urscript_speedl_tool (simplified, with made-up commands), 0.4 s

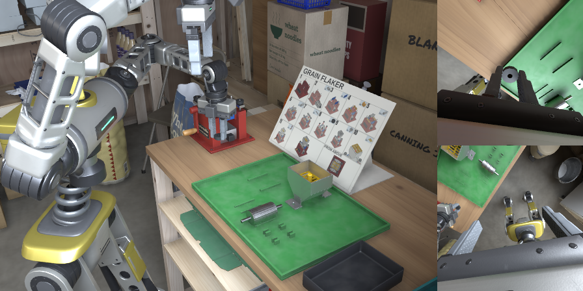R -50 311 968, 0 100 0, -18 0 -98, 110. L -32 666 1306, 0 100 1, 86 0 -51, 27. Base. Camera 817, -2 48 88, 100 5 0

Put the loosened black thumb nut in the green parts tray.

right: speedl(in_tool([0.000, 0.000, 0.000, 0.00, 0.00, 0.00]), a=5)
right: rq_move(0)
left: speedl(in_tool([-0.176, 0.145, 0.129, 0.00, -0.01, 1.91]), a=5)
left: rq_move(255)
set_base([0.000, 0.000, 0.000])
